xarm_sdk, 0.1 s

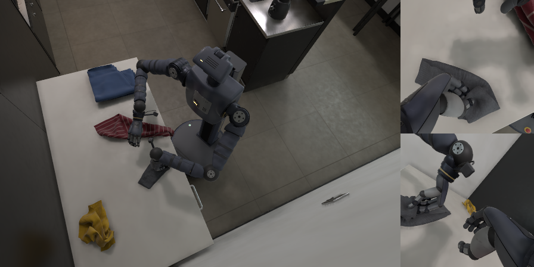R 485 -157 875, 40 31 -86, 69 52 51, 30, tips 15 24 124, 21 69 125, 4 69 125, -13 70 122, -28 72 109. L 447 18 806, -57 24 -79, -72 31 62, 0, tips 20 -45 122, 21 -62 127, 3 -57 126, -12 -51 122, -27 -53 109. Base. Camera 740 382 2252, -38 -20 -90, -67 74 11
right.set_servo_cartesian([485.1, -157.1, 874.8, 149.6, 0.1, 127.2])
right.set_gripper_position(264)
right.move_thumb(15.1, 24.4, 124.1)
right.move_index(20.8, 68.9, 125.2)
right.move_middle(4.1, 69.4, 124.8)
right.move_ring(-12.5, 70.4, 121.9)
right.move_little(-28.0, 72.2, 109.3)
left.set_servo_cartesian([447.5, 17.8, 805.7, 142.0, -0.4, -113.2])
left.set_gripper_position(0)
left.move_thumb(20.3, -45.1, 122.2)
left.move_index(20.8, -61.7, 126.7)
left.move_middle(3.4, -57.3, 125.9)
left.move_ring(-12.3, -51.2, 121.7)
left.move_little(-27.2, -52.9, 109.4)
base.move(0.0, 0.0, 0.0)

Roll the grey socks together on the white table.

right.set_servo_cartesian([486.2, -157.3, 874.3, 149.6, 0.0, 127.2])
right.set_gripper_position(265)
right.move_thumb(14.7, 24.8, 124.3)
right.move_index(20.8, 69.1, 125.2)
right.move_middle(4.1, 69.3, 124.8)
right.move_ring(-12.5, 70.3, 121.9)
right.move_little(-27.9, 72.0, 109.3)
left.set_servo_cartesian([460.6, 16.0, 801.6, 141.8, 0.0, -114.2])
left.move_thumb(21.9, -79.5, 100.1)
left.move_index(19.5, -32.9, 113.7)
left.move_middle(4.3, -45.2, 119.4)
left.move_ring(-12.3, -52.0, 121.7)
base.move(-0.2, 0.0, 0.0)
